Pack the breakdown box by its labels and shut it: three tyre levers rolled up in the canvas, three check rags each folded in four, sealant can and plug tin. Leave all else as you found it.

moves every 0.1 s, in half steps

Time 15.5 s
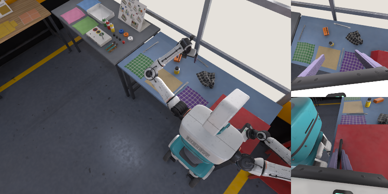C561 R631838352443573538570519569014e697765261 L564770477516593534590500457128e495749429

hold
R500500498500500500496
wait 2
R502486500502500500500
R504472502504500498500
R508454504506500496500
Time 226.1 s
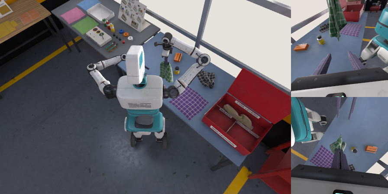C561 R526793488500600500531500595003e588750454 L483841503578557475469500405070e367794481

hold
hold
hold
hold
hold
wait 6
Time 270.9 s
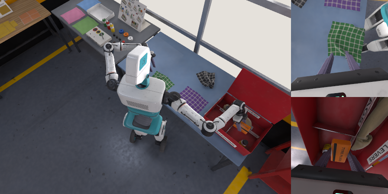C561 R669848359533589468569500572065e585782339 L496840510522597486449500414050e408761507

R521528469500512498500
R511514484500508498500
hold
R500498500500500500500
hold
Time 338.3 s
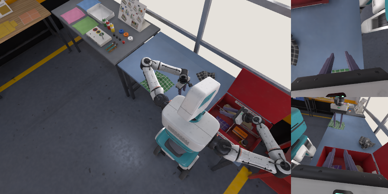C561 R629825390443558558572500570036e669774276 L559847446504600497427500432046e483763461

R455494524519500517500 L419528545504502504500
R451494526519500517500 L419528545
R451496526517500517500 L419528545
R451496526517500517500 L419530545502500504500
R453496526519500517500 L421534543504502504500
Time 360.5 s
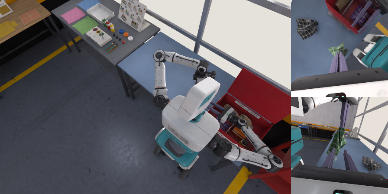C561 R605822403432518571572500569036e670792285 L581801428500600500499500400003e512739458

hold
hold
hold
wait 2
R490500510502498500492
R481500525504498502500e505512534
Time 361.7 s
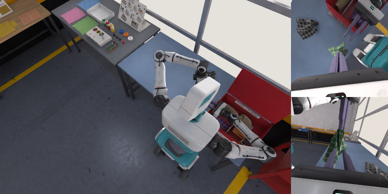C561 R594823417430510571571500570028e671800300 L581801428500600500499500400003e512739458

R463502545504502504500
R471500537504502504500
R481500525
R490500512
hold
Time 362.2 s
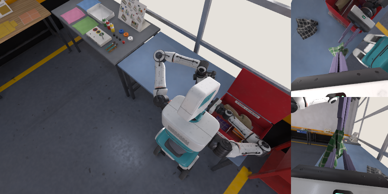C561 R588823424430507572572500570028e669806310 L581801428500600500499500400003e512739458

hold
hold
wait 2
R492502508
R485502517
R483502521
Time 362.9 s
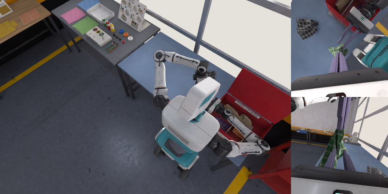C561 R586823426431507572572500570028e668806312 L581801428500600500499500400003e512739458

R483502519
R483502519502500500500
R485502519
R490502512
hold
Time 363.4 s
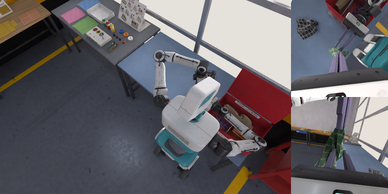C561 R582823431430507572572499570028e667808318 L581801428500600500499500400003e512739458

hold
hold
hold
hold
hold
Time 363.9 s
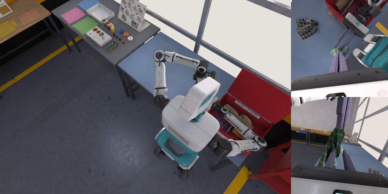C561 R582824431431507572572500570028e667809318 L581801428500600500499500400003e512739458

hold
hold
hold
hold
hold
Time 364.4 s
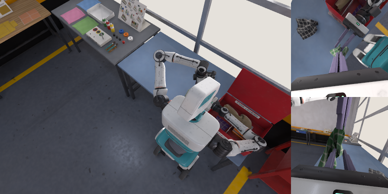C561 R582824430431507572572500570028e667808318 L581801428500600500499500400003e512739458

hold
hold
hold
hold
hold
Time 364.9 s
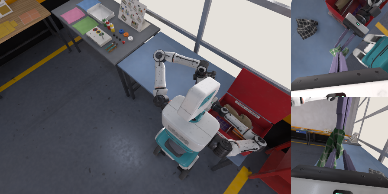C561 R582824430431507572572500570028e667808318 L581801428500600500499500400003e512739458

hold
hold
hold
hold
hold
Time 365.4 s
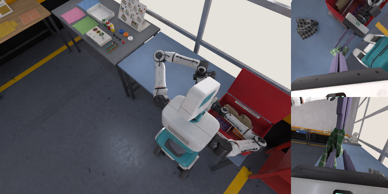C561 R582824430431507572572500570028e667808318 L581801428500600500499500400003e512739458

hold
hold
hold
hold
hold
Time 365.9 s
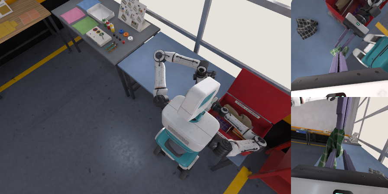C561 R582824430431507572572500570028e667808318 L581801428500600500499500400003e512739458

hold
hold
hold
hold
hold
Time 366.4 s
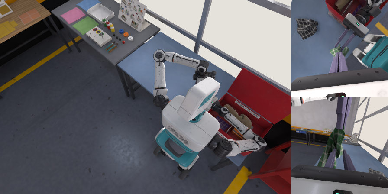C561 R582824430431507572572500570028e667808318 L581801428500600500499500400003e512739458

hold
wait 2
R496502502
R492502506
R492504508
R494504506
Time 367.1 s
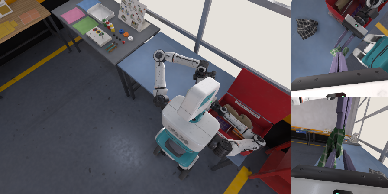C561 R581824432430507572572500570028e666809320 L581801428500600500499500400003e512739458

hold
hold
R500500502
hold
hold
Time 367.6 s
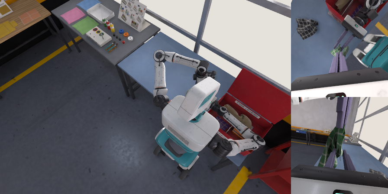C561 R580824432430507572572500570028e666809320 L581801428500600500499500400003e512739458

hold
hold
hold
hold
hold
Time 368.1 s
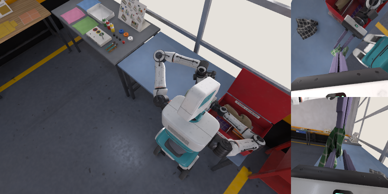C561 R580824432430507572572500570028e666809320 L581801428500600500499500400003e512739458

hold
hold
hold
R500500500500500500472
hold
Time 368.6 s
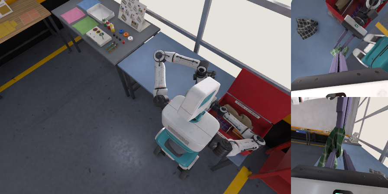C561 R580824432430507572572499570027e666809320 L581801428500600500499500400003e512739458

hold
hold
hold
hold
hold
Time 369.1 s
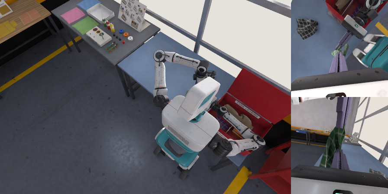C561 R580824432430507572572500570003e666809320 L581801428500600500499500400003e512739458

hold
hold
hold
hold
hold
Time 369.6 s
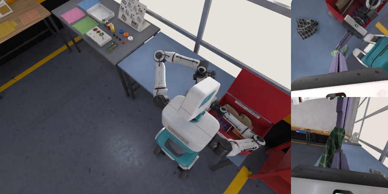C561 R580824432430507572572500570003e666809320 L581801428500600500499500400003e512739458

hold
hold
hold
hold
hold
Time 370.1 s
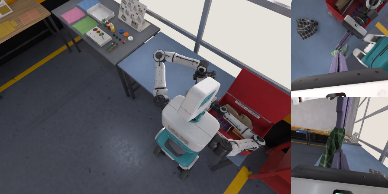C561 R580824432430507572572500570003e666809320 L581801428500600500499500400003e512739458

hold
hold
hold
hold
hold
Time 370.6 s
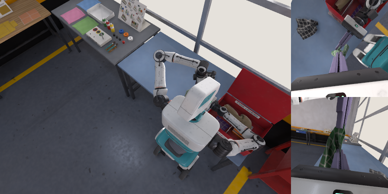C561 R580824432430507572572500570003e666809320 L581801428500600500499500400003e512739458

hold
hold
hold
hold
hold
hold
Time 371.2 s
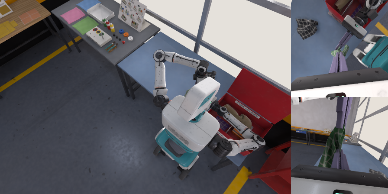C561 R580824432430507572572500570003e666809320 L581801428500600500499500400003e512739458

hold
hold
hold
hold
hold
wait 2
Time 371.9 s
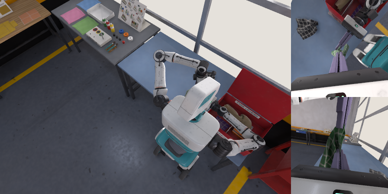C561 R580824432430507572572500570003e666809320 L581801428500600500499500400003e512739458

hold
R504492496496500494500 L498492502500504500500
R508482490490500488500 L498484504500510498500
R512472486483500483500 L498474504502516496500
R517468483481502479500 L496470506502520494500
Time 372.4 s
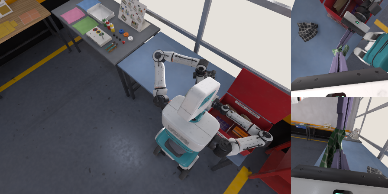C561 R583819430432520571572499569003e671794322 L581797429502600501490501401003e511739458

R519466483479502475500 L498468506502520494500
R519466483479502475500 L498470506502520494500
R519464483479502475500 L498474506502522494500e484496497
R519464483481502475500 L498476506502522494500
R519464483481502475500 L500476504502520494500
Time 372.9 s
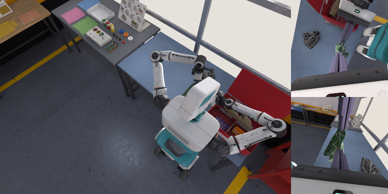C561 R588810425441547566573495568003e668749326 L580789430509600501470504405003e507738458

R519464483481502475500 L500478504502520494500
R519464483479502475500 L500482504502520496500
R519464483479502475500e401382485 L502484504502522496500
R521464483481502475500e397398483 L504486502502522494500
R519464483481502477500e399418481 L506486502502520494500
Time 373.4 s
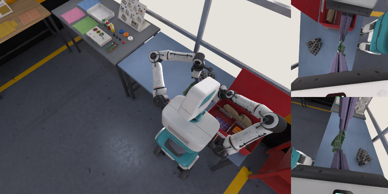C561 R593800420456571556573491568003e644715322 L581785431514599500452507413003e505739458

R519464483481502477500e405438483 L506488500502520494500
R519464481481502475500e417454485 L506490500502520494500
R519464481479500475500e432466488 L508492498502520494500
R519466481479502477500e442476492 L510492498504520496500
R519468483483502479500e456484495 L510494498504520496500
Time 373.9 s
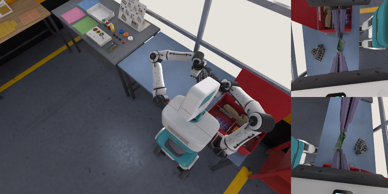C561 R599790415475588542572488568003e622703318 L583782430519598499436512424003e504740459

R518470485485502480500e468490497 L510496498502518496500
R512476490487502484500e478494503 L508498498500514496500
R508482492490500488500e484496503 L506498498500510498500
R506490496e492498502
R502498498500500498500e498500500
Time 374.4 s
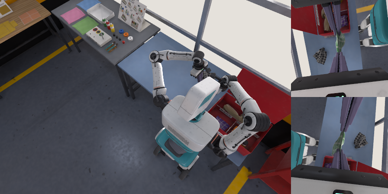C561 R601785413485593534571486569003e617701318 L585781430522598497429513431003e505741459

hold
hold
R500498500500500500500
hold
hold
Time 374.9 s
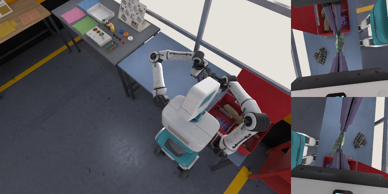C561 R601785413486593534571486569003e616701318 L585781430522598497429513431003e505741459

R514496492500500498500e520504489 L514496492502500500500
R531492481e537508479 L529492481
R549490468498500498500e549512468 L547490470502500500500
R557488462498500496500e557516462 L557488464502500498500
R561486462498500494500e559520458 L561486464504500498500
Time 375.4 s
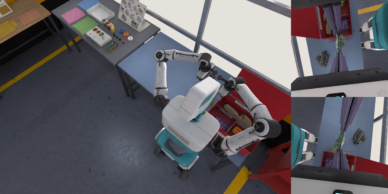C561 R612783406488594533571485569003e627704312 L596779423522597498429515431003e515736457

R561484462498500494500e559526458 L561484464
R561486460498502494500e557530460 L561486462
R563488460498502496500e557534462 L561488462502500500500
R563490462496500496500e555538464 L561490462
R561494462496500496500e553542468 L561494462
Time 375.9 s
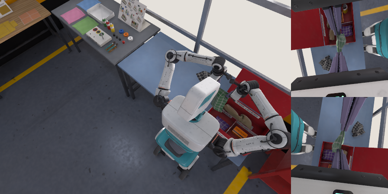C561 R629780395492595531570483569003e643713301 L613775412522598500429516431003e533730449

R561498462e553546468 L561498464
R561500462496500498500e551550470 L563502464500498502500
R563504462494500498500e547552474 L563506462
R563508464494502500500e541552477 L561510464500500502500
R557522468494502502500 L557522470498500504500
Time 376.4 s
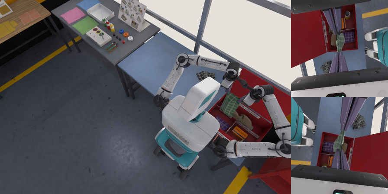C561 R646781385492596528571486569003e656727293 L629777402519598500429514431003e550728437

R551538476492500502500 L551538476494500506500
R538554489488500502500 L538554489492500506500
R524564499488500504500 L524564501492500506500e526532505
R512562506490500506500 L514564508492500506500e518532509
R508556506492500504500 L508558506492500506500e514532512
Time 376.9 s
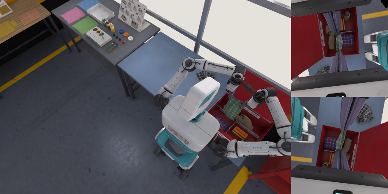C561 R654796383488598518571496570003e662733295 L637792401512599493429504430003e560736435

R506546506492500504500 L506548504494500506500e512526508
R504532504494500504500 L504534504496500504500
R502516502 L502518502
hold
R498500500 L500500500500500500500
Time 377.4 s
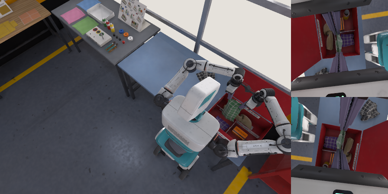C561 R655803384486598515571500570003e663735299 L638798401510599490429500430003e562741436

hold
hold
hold
hold
hold
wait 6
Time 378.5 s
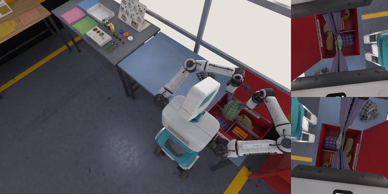C561 R655803384486598515571500570003e663735299 L638798401510599490429500430003e562741436

R500510502 L500510504
R500524506 L500524506
R502536510 L500538510
R500544508 L498546510
R492544498 L490546498
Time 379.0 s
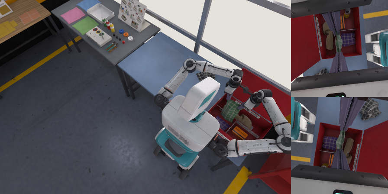C561 R655810385486598515571500570003e665737301 L638806403510599490429500430003e562745439

R484538487e512524488 L482540487
R477532479 L475536477e490502510
R473530473 L473534473e492500508
R471526471 L471530473e492502508
R471524471 L471528473e492502508
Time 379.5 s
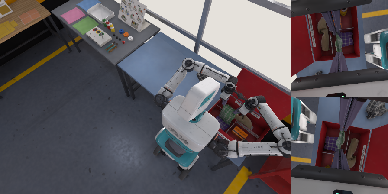C561 R648819380486598515571499570003e666741296 L631816397510599490429500430003e560746442

R471524471 L471528471e494502506
R469524471e505522478 L469528471e498502506
R469524469e509532476 L469528471e498502504
R471524469 L471528471e500502502
R471524469 L471528469e500500500
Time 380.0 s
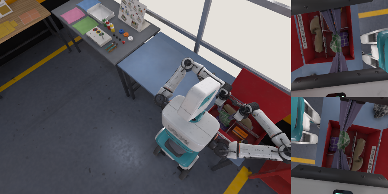C561 R640826372486598515572499570003e668747290 L623824389510599490429501430003e559747443

R471522469 L469526471
R471520473 L471524473
R475518477 L475522475
R481514481e506522486 L479518481
R485510484e506524490 L484512487
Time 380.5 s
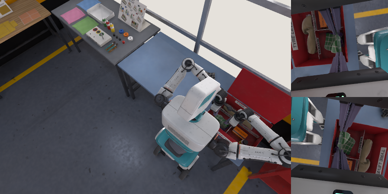C561 R633831365486598515572499570003e668751286 L616830382510599490429501430003e560747443

R492506490 L492508492
hold
hold
hold
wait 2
L498498500
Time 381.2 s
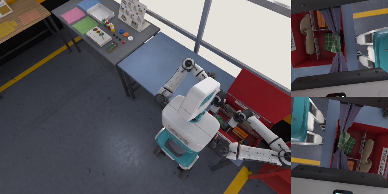C561 R632832364486598515571500570003e668752285 L615831381510599490429500430003e560747443

R500502498 L500490496
R498504494 L500480492
R496504492 L500474490
R496504494 L502476490
L502486494
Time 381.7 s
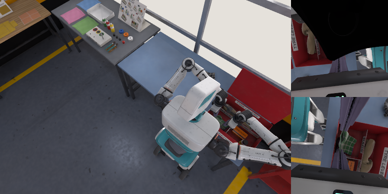C561 R631833362486598515571500570003e668753284 L615826379510599490429500430003e560745441

hold
hold
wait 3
R500508498496500506500 L498512498494500506500
R500518496490500510500 L498526494486500512500
R502528496484500515500 L498538492483500517500
